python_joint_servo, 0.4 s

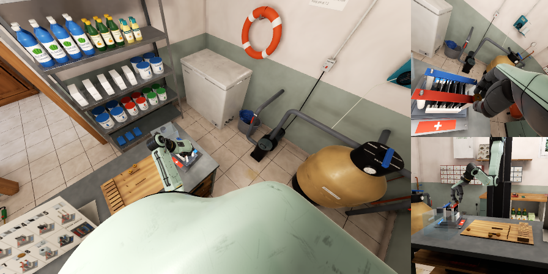R joints 15 10 103 -40 -109 78, 487 -237 161, 1 0 -100, -31 -95 0, 15, tips 17 39 148, 30 73 149, 8 73 149, -13 51 68. Torso joints 831. Base. Camera 84 -48 940, 43 -39 -82, -67 -74 0
arm.servo_j([0.263, 0.180, 1.794, -0.690, -1.911, 1.362])
arm.gripper.move(0.015)
arm.move_thumb(0.017, 0.039, 0.148)
arm.move_index(0.030, 0.073, 0.149)
arm.move_middle(0.008, 0.073, 0.149)
arm.move_ring(-0.013, 0.051, 0.068)
torso.move(0.831)
base.move(0.000, 0.000, 0.000)

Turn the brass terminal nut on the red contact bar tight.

arm.servo_j([0.262, 0.211, 1.757, -0.702, -1.957, 1.415])
arm.gripper.move(0.000)
arm.move_thumb(0.025, 0.059, 0.142)
arm.move_index(0.029, 0.064, 0.146)
arm.move_middle(0.007, 0.065, 0.147)
